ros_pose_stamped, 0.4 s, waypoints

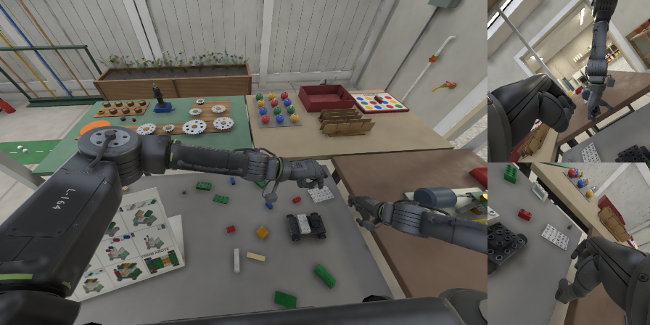R 368 -417 848, 0 0 -100, 100 -1 0, 28, tips 13 12 91, 13 67 91, 6 37 63, -8 33 55, -18 33 50. L 383 -239 1025, -8 -62 -78, -2 78 -62, 0, tips 18 -37 67, 15 -40 105, 5 -37 63, -8 -34 56, -19 -32 50. Base. Head -4 49. Camera 131 -9 1433, 66 -5 -75, -7 -100 0
right_pose: {position: {x: 0.3681, y: -0.4167, z: 0.8483}, orientation: {x: 0.711, y: 0.703, z: -0.002, w: 0.001}}
right_gripper: {position: 0.0275}
right_thumb: {thumb_x: 0.0129, thumb_y: 0.0119, thumb_z: 0.0908}
right_index: {index_x: 0.0132, index_y: 0.0670, index_z: 0.0913}
right_middle: {middle_x: 0.0055, middle_y: 0.0370, middle_z: 0.0626}
right_ring: {ring_x: -0.0083, ring_y: 0.0334, ring_z: 0.0553}
right_little: {little_x: -0.0179, little_y: 0.0328, little_z: 0.0501}
left_pose: {position: {x: 0.3825, y: -0.2391, z: 1.0250}, orientation: {x: -0.002, y: -0.943, z: 0.330, w: 0.042}}
left_gripper: {position: 0.0000}
left_thumb: {thumb_x: 0.0179, thumb_y: -0.0373, thumb_z: 0.0673}
left_index: {index_x: 0.0148, index_y: -0.0399, index_z: 0.1046}
left_middle: {middle_x: 0.0049, middle_y: -0.0368, middle_z: 0.0627}
left_ring: {ring_x: -0.0085, ring_y: -0.0337, ring_z: 0.0559}
left_little: {little_x: -0.0189, little_y: -0.0323, little_z: 0.0499}
base: {forward: 0.0000, left: 0.0000, turn_left: 0.000}
head: {pan: -0.074, tilt: 0.852}

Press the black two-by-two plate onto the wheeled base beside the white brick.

right_pose: {position: {x: 0.3653, y: -0.3026, z: 0.8325}, orientation: {x: 0.708, y: 0.706, z: -0.002, w: 0.000}}
right_gripper: {position: 0.0276}
right_thumb: {thumb_x: 0.0129, thumb_y: 0.0120, thumb_z: 0.0911}
right_index: {index_x: 0.0131, index_y: 0.0675, index_z: 0.0920}
right_middle: {middle_x: 0.0055, middle_y: 0.0371, middle_z: 0.0627}
right_little: {little_x: -0.0179, little_y: 0.0330, little_z: 0.0499}
left_pose: {position: {x: 0.3828, y: -0.2383, z: 0.8770}, orientation: {x: -0.016, y: -0.941, z: 0.335, w: 0.048}}
left_thumb: {thumb_x: 0.0185, thumb_y: -0.0378, thumb_z: 0.0680}
left_index: {index_x: 0.0149, index_y: -0.0391, index_z: 0.1047}
left_middle: {middle_x: 0.0049, middle_y: -0.0364, middle_z: 0.0627}
left_ring: {ring_x: -0.0084, ring_y: -0.0338, ring_z: 0.0560}
left_little: {little_x: -0.0185, little_y: -0.0323, little_z: 0.0504}
base: {forward: 0.0000, left: 0.0002, turn_left: 0.000}
